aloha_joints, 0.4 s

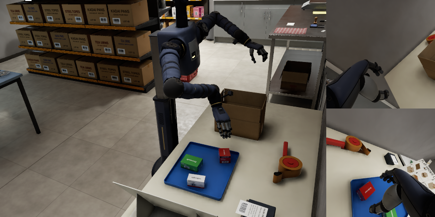R joints 73 64 -112 130 26 -90 121, 400 -319 934, -3 -6 -100, 74 -68 2, 84, tips 16 -3 124, 21 96 125, 4 96 125, -13 97 122, -28 97 106. L joints 31 95 -45 136 36 -34 59, 460 302 1111, 33 -9 -94, -91 24 -34, 50, tips 15 -14 125, 24 -79 125, 6 -79 125, -10 -40 66, -21 -39 60. Torso joints 809. Base. Camera 723 -1507 1786, -43 76 -49, 89 45 -9
[0.544, 1.656, -0.785, 2.381, 0.622, -0.592, 1.038, 0.52, 0.015, -0.014, 0.125, 0.024, -0.079, 0.125, 0.006, -0.079, 0.125, -0.010, -0.040, 0.066, -0.021, -0.039, 0.060, 1.267, 1.120, -1.947, 2.266, 0.455, -1.567, 2.120, 0.87, 0.016, -0.003, 0.124, 0.021, 0.096, 0.125, 0.004, 0.096, 0.125, -0.013, 0.097, 0.122, -0.028, 0.097, 0.106, 0.809, 0.000, 0.000, 0.000]

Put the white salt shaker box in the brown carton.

[0.544, 1.656, -0.786, 2.381, 0.619, -0.592, 1.040, 0.53, 0.015, -0.014, 0.125, 0.024, -0.079, 0.125, 0.007, -0.079, 0.125, -0.010, -0.040, 0.066, -0.021, -0.039, 0.060, 1.199, 1.324, -1.978, 2.131, 0.428, -1.390, 2.218, 0.87, 0.016, -0.003, 0.124, 0.021, 0.096, 0.125, 0.004, 0.097, 0.125, -0.013, 0.096, 0.122, -0.028, 0.097, 0.106, 0.810, 0.000, 0.000, 0.000]
